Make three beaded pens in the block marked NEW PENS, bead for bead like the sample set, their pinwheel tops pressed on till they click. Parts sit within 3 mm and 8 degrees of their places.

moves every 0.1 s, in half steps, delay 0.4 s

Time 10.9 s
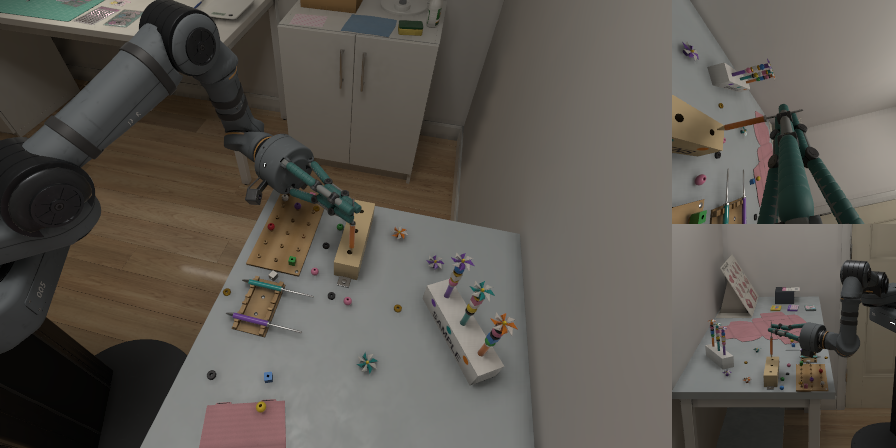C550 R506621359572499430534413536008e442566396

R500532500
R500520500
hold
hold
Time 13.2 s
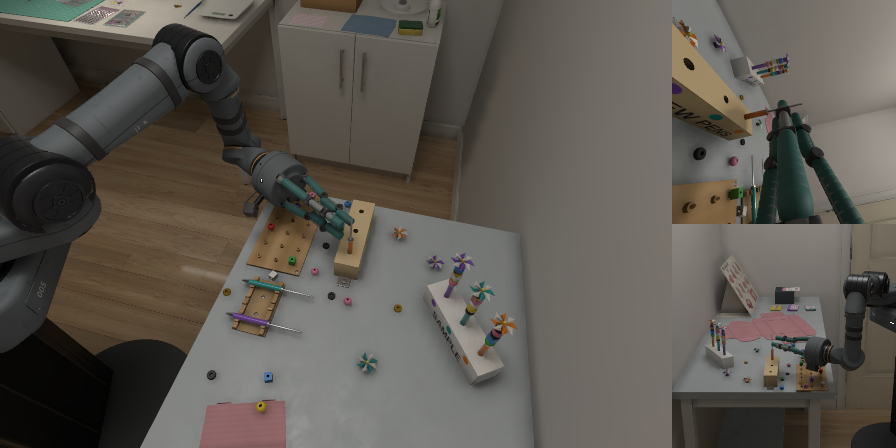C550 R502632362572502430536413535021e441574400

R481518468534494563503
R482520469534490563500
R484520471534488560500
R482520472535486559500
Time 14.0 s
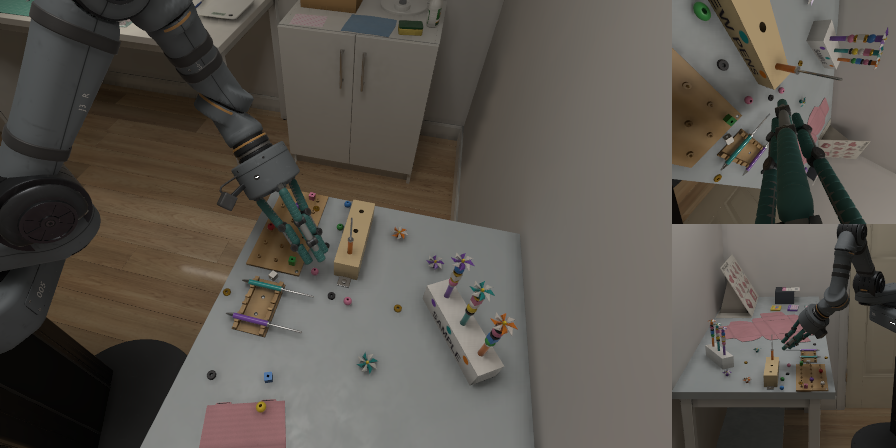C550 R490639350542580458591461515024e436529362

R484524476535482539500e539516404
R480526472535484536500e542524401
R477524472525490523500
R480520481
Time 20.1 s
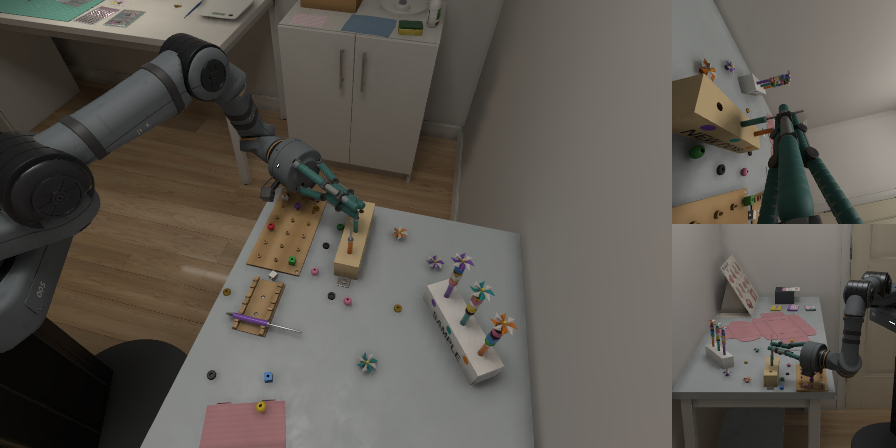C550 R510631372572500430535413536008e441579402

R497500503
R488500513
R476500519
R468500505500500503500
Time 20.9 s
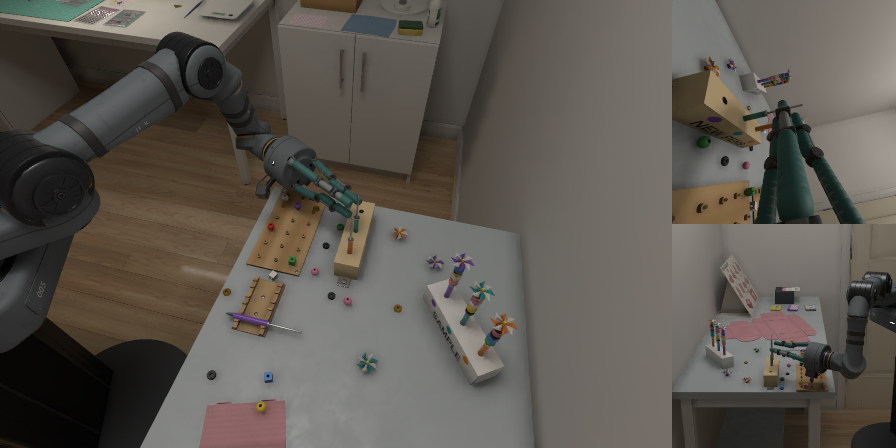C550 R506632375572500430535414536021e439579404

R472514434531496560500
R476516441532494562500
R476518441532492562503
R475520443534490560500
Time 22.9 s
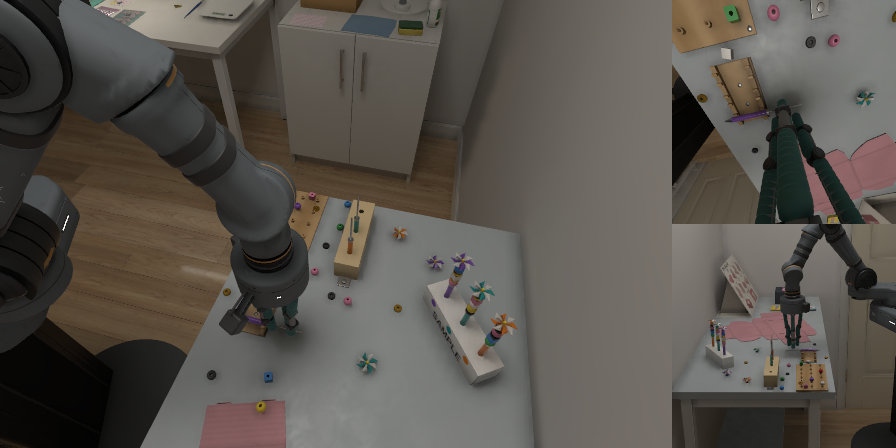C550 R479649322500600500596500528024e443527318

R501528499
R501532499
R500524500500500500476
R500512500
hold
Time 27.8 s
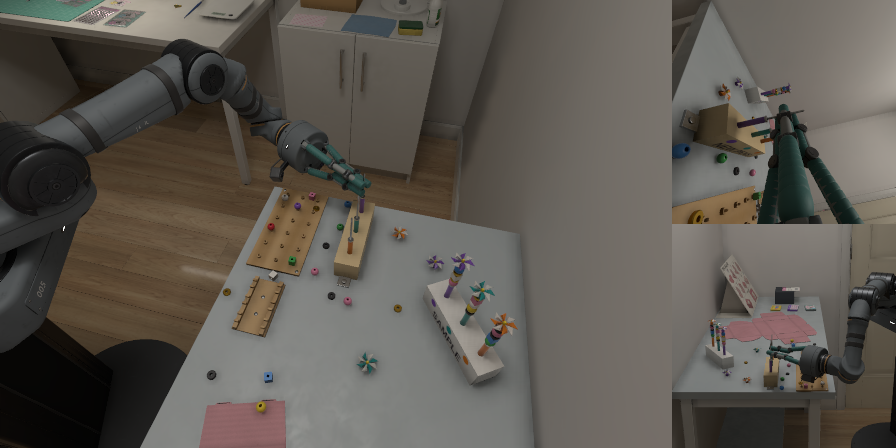C550 R513631386572500430535413536008e438585408

hold
hold
R497500503
R488500513
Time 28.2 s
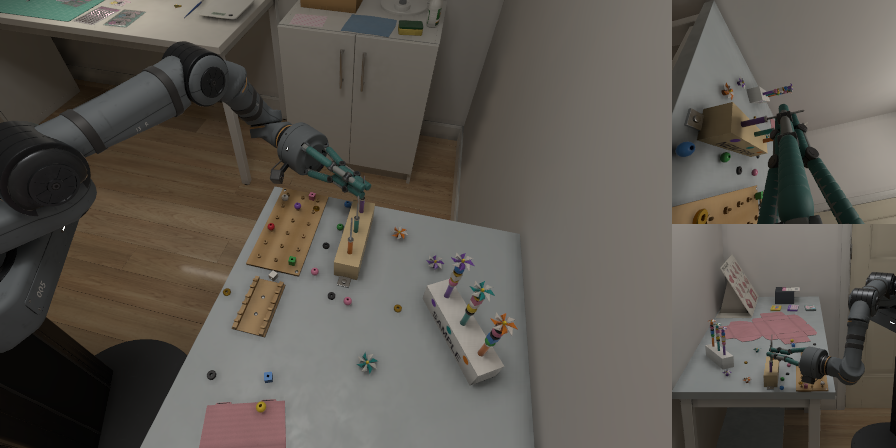C550 R513632386572500430535414536012e438585408

R478500520503500500500
R468498511504500501500
R466496489510502504500
R468498464529502511500
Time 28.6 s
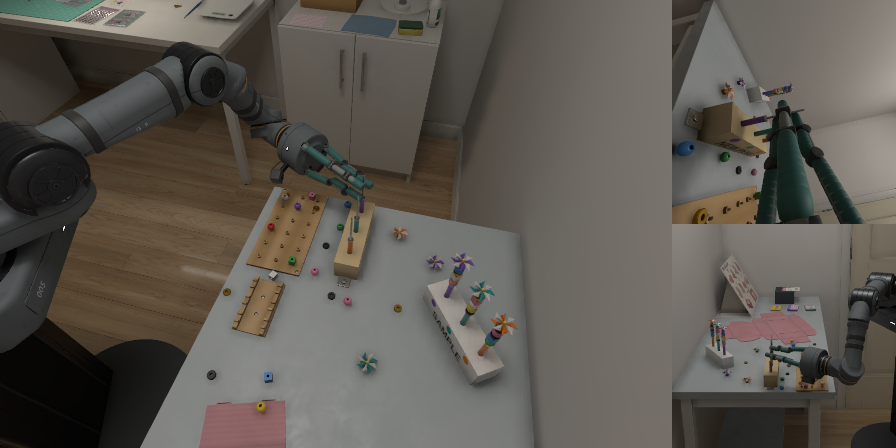C550 R513632386572500430535414536021e438585408

R469502448547504517500
R472504445556508523500
R478506451561510526500
R481510457563514527500
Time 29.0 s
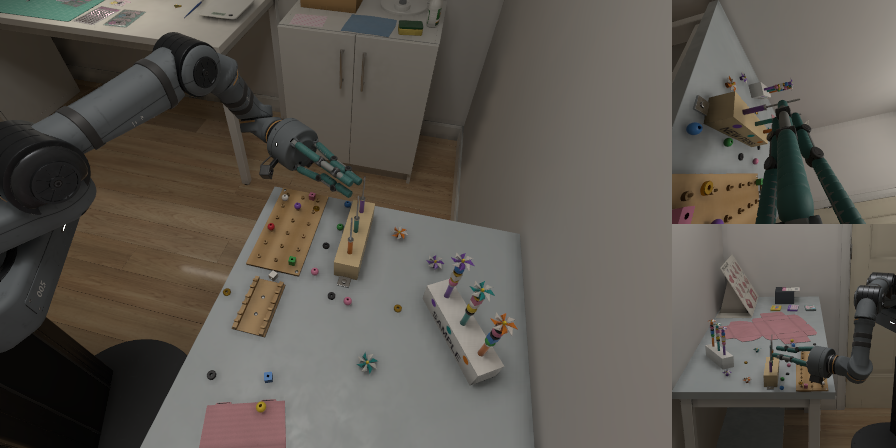C550 R506631387572507431537412530021e435574408

R482514455561518528505
R481516457559520531500
R482518458557520533500
R484520462556522531500
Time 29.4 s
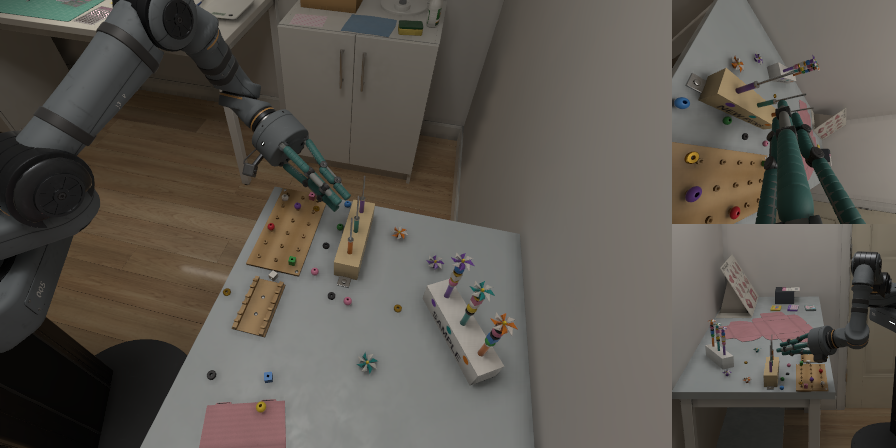C550 R500632376565546439552415492021e434546390

R484522462554524533500
R485524464553526537500
R489528465550526537500
R489540465545522534500
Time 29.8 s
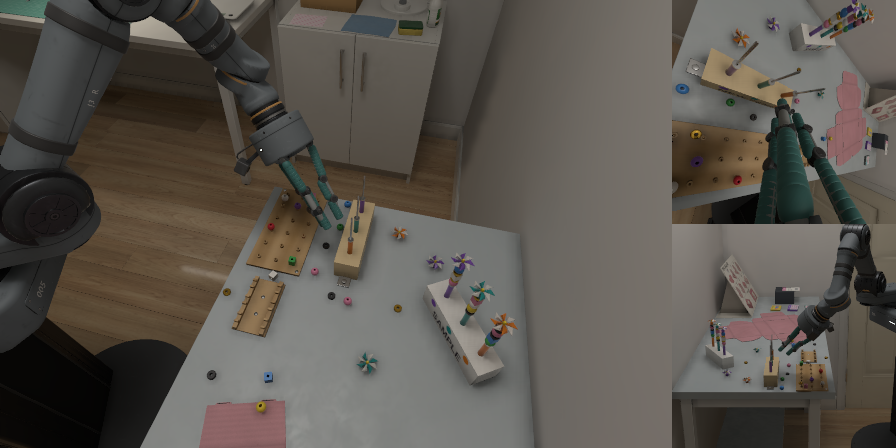C550 R496635368546577455563436456026e436534372

R486552465537518530500
R491548475523512519500
R495538487
R497522497
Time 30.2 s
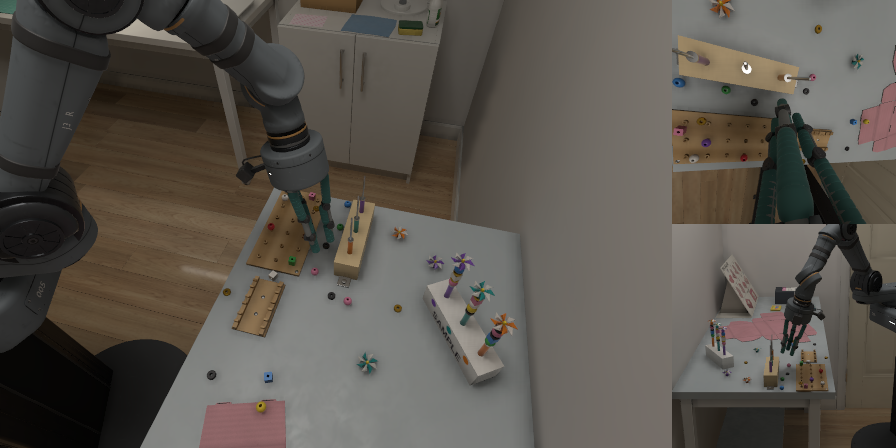C550 R493642358514598486562480424026e444530346

hold
hold
hold
hold
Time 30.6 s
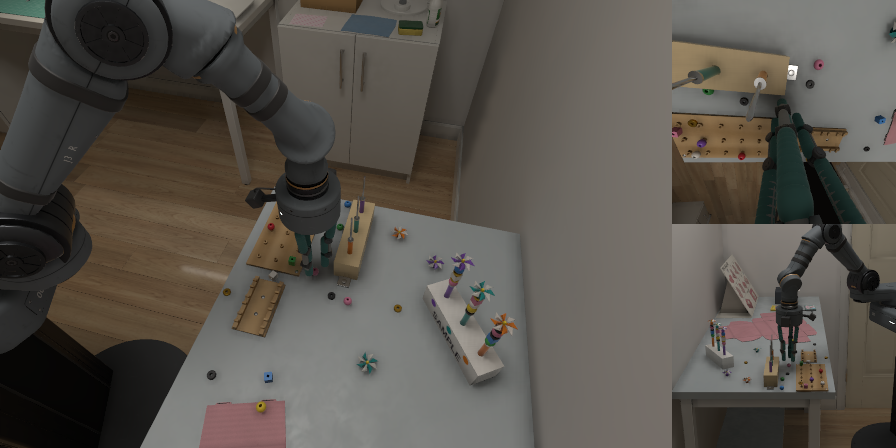C550 R491650354502600499558498418026e450534341

R503512500
R503524500
R503526500
R501520501
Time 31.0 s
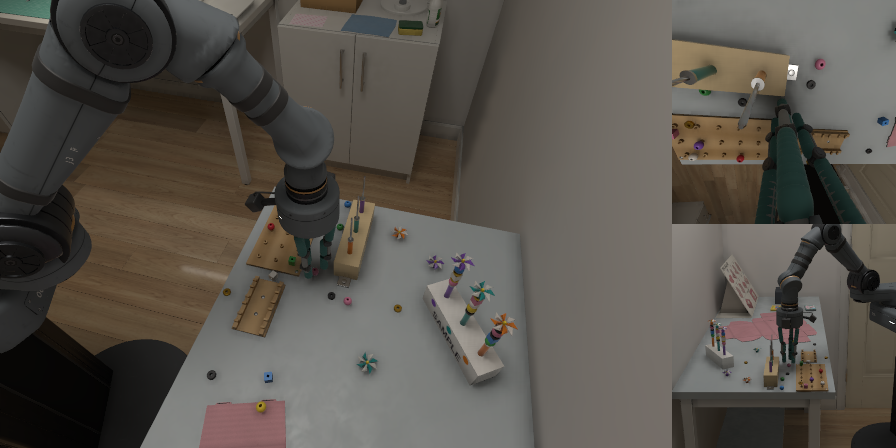C550 R490651354502600499558498418026e450534341

R500512500
hold
hold
R500500500500500500474
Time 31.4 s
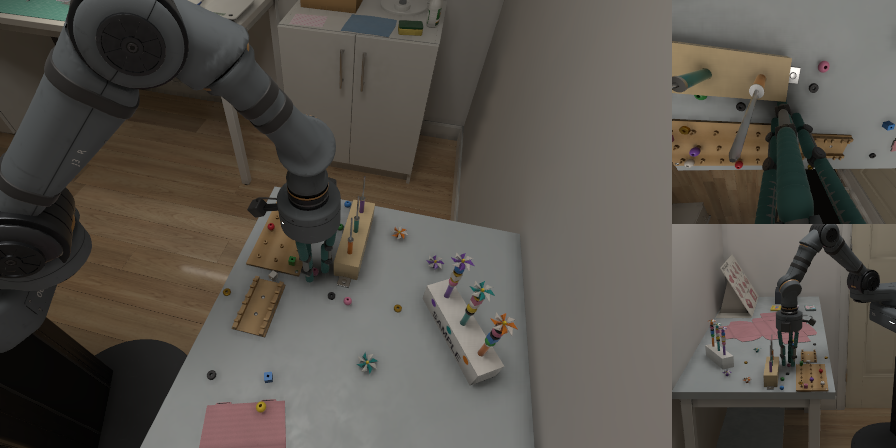C550 R491656354502600499558498418026e453537342

hold
hold
hold
hold
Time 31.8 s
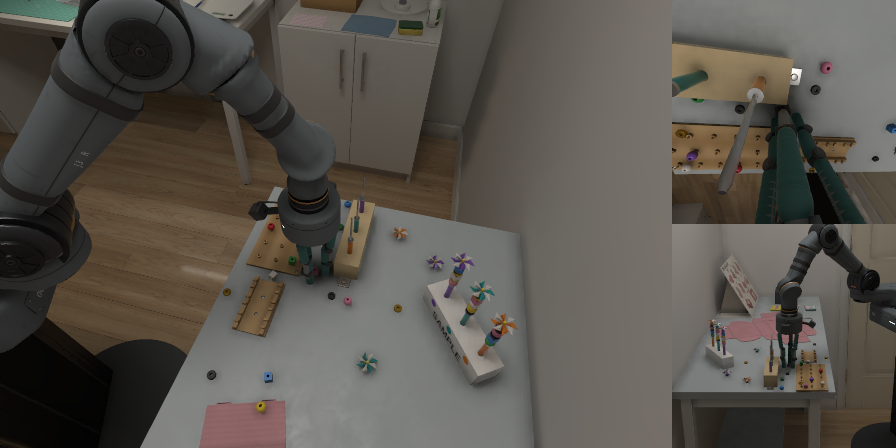C550 R491657354502600499558498418026e453537342

hold
hold
hold
R500496500
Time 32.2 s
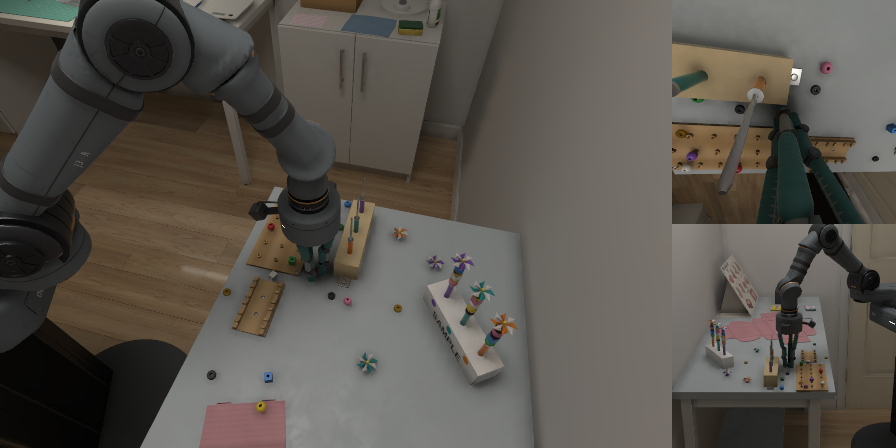C550 R491657354502600499558498418015e453537342

R500480500
R500460503
R504434507
R510414513500500500500
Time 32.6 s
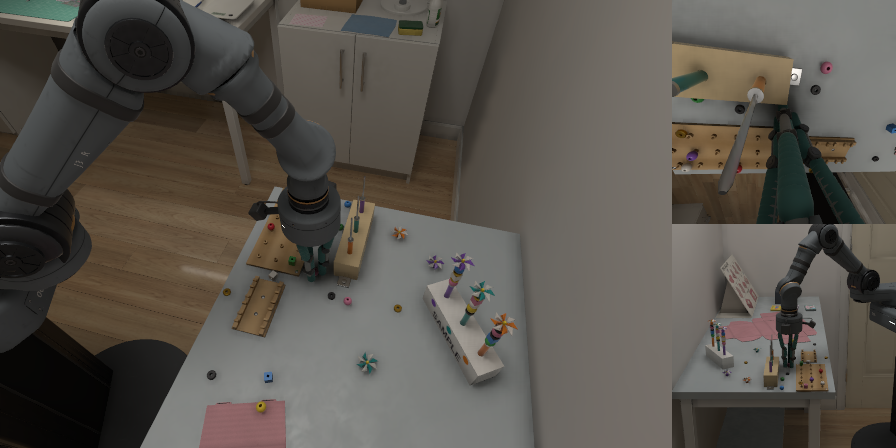C550 R491657354502600499558498418014e453537342

R517404522501500499500
R526404533
R536410546
R545420557500500500500
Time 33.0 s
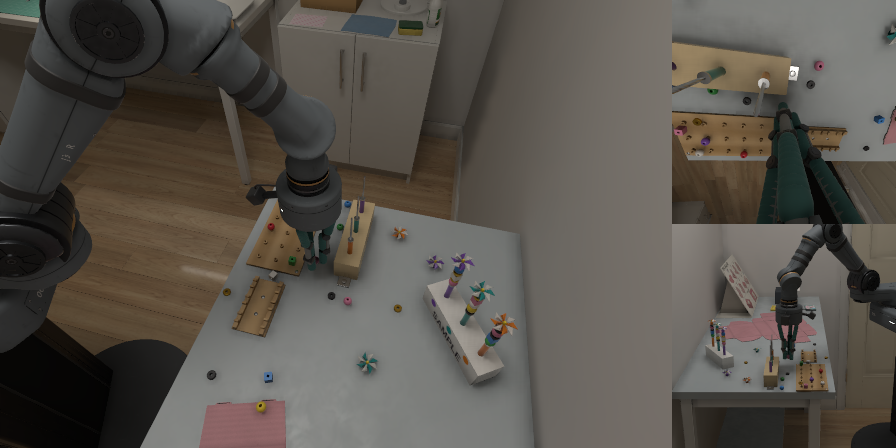C550 R492643355503600499558498418014e447531340

R555436569501500499500
R561454575
R563474576500500497500
R561490575
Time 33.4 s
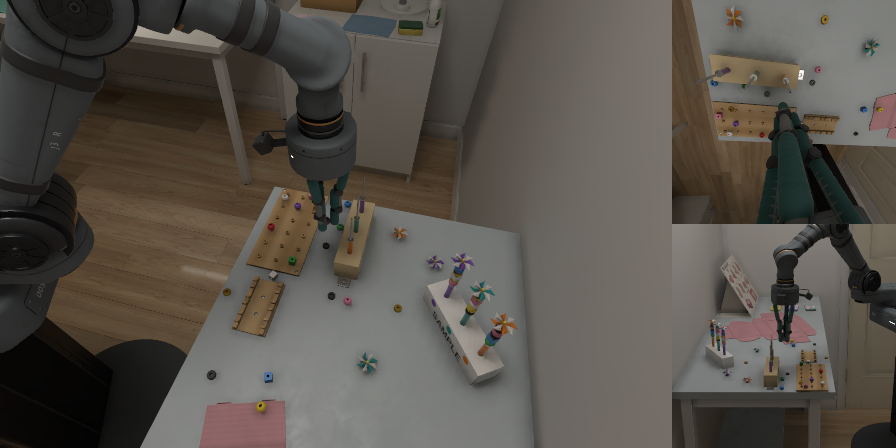C550 R499623365504600500558498418014e445530344

R548502560
R533506540
R519504521
hold
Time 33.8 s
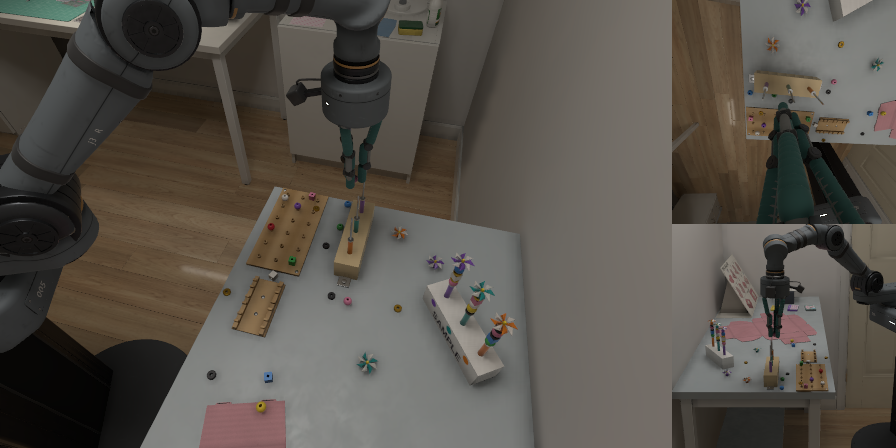C550 R512616381504600500558498418014e455542356

R501500501501500499500
hold
hold
R494508494
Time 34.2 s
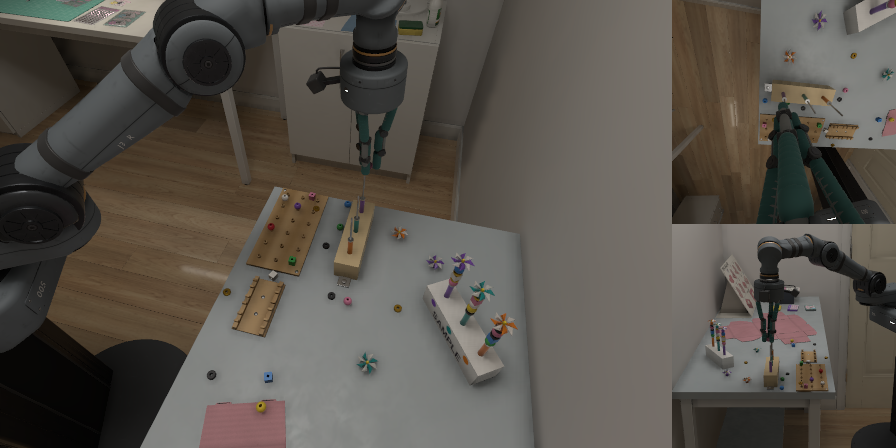C550 R516616386505600500557497418014e459551362

R487516490
R490516493
R496512499
R500512500
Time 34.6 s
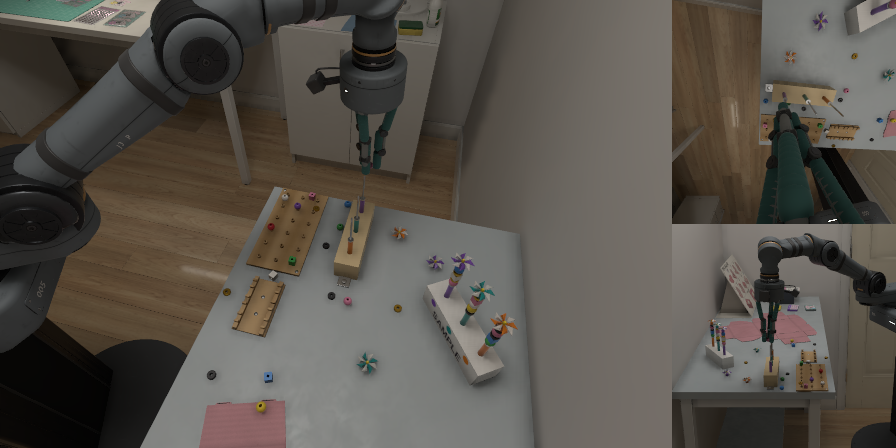C550 R516617386505600501558497418014e458549361

R501516499
R501528499
R500542500
R501554501
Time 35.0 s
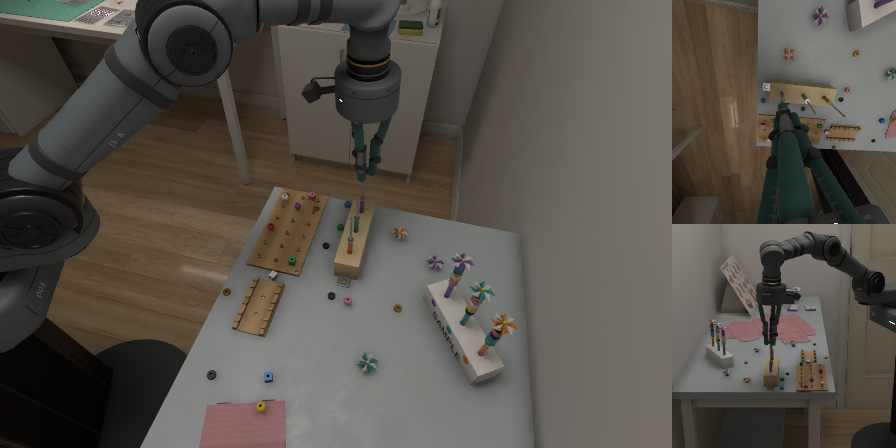C550 R515620385505600501558498418014e457546359

R501556501
R501542499
R501522499
R500508500
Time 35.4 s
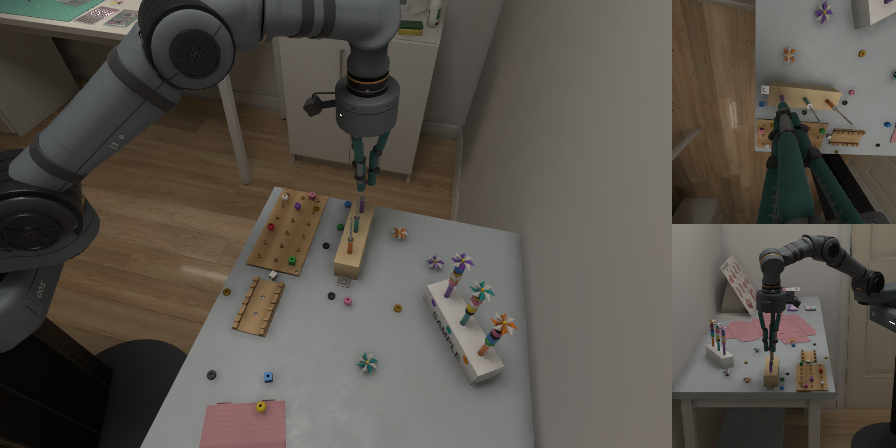C550 R515629385505600501558498418014e458548359

hold
hold
hold
R500500500500500500512
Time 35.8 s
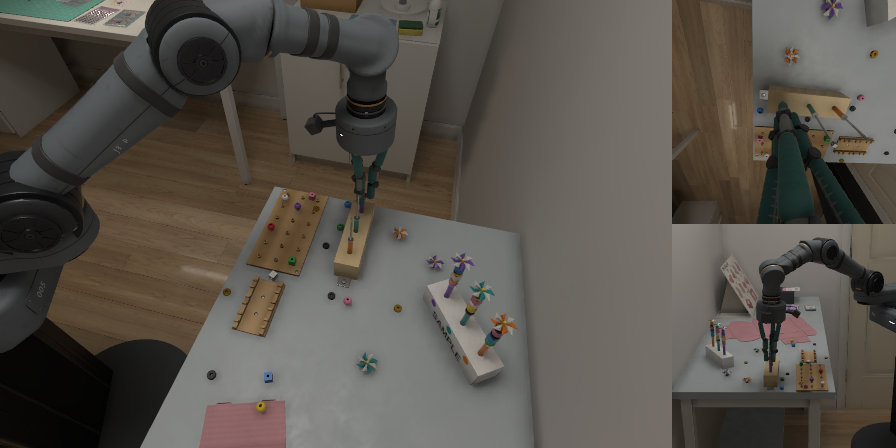C550 R515635385505600501558498418014e459549359

hold
hold
hold
hold
hold
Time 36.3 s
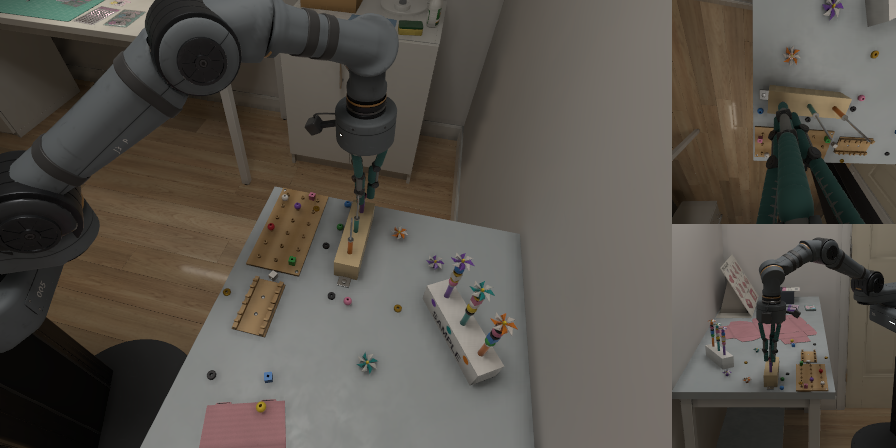C550 R515635385505600501558498418016e459549359

R500498500
R500482500
R500464500
R499456501
